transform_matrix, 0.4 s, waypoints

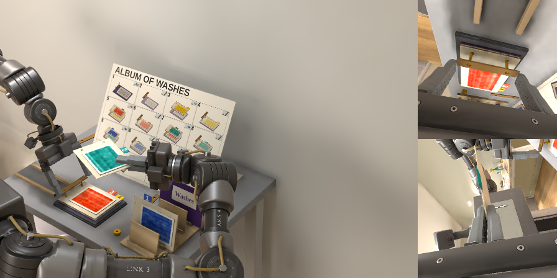R 431 -92 212, -56 83 0, 0 0 -100, 4. L 409 118 56, 6 -43 -90, 99 16 0, 95. Camera -325 -1206 1136, 57 61 -54, 72 -69 -2
right matrix: 0.828 0.002 -0.561 0.431 0.561 0.004 0.828 -0.092 0.004 -1.000 0.002 0.212; gripper: 0.004
left matrix: -0.141 0.988 0.065 0.409 0.889 0.155 -0.431 0.118 -0.436 -0.003 -0.900 0.056; gripper: 0.095

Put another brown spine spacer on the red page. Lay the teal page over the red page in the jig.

right gripper: 0.000
left matrix: -0.140 0.988 0.065 0.409 0.889 0.154 -0.431 0.118 -0.436 -0.003 -0.900 0.046; gripper: 0.092
